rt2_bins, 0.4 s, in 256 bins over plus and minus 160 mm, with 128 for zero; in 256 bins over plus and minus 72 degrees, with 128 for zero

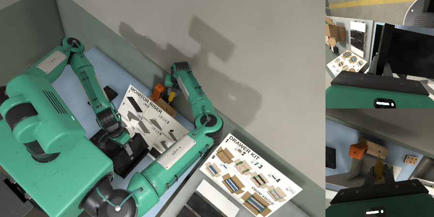R 702 -28 273, 1 1 -100, 48 -88 -1, 27. L 309 -76 276, -1 -58 -82, 0 82 -58, 16. Base. Camera 14 -324 1378, 45 22 -86, 63 -77 14

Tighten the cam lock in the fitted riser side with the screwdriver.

0 94 105 193 138 126 145 254 128 128 128 128 128 128 255 128 128 128
